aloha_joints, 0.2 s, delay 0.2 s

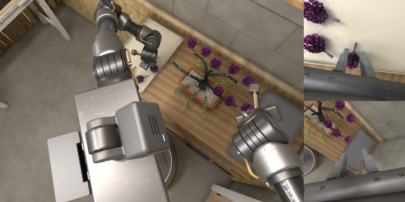R joints 133 10 -102 120 -60 1 114, 479 7 1293, 47 28 -84, 88 -6 48, 36. L joints 1 69 -41 116 -72 -50 72, 229 503 819, -1 26 -96, 77 62 16, 27. Torso joints 858. Base. Camera 136 -67 1983, 4 28 -96, 96 -27 -4
[0.010, 1.204, -0.721, 2.033, -1.256, -0.866, 1.258, 0.25, 2.325, 0.177, -1.775, 2.098, -1.049, 0.025, 1.993, 0.33, 0.858, 0.000, 0.000, 0.000]

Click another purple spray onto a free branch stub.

[-0.039, 1.181, -0.725, 1.926, -1.074, -0.871, 1.043, 0.25, 2.325, 0.177, -1.775, 2.098, -1.049, 0.026, 1.994, 0.33, 0.858, 0.000, 0.000, 0.000]
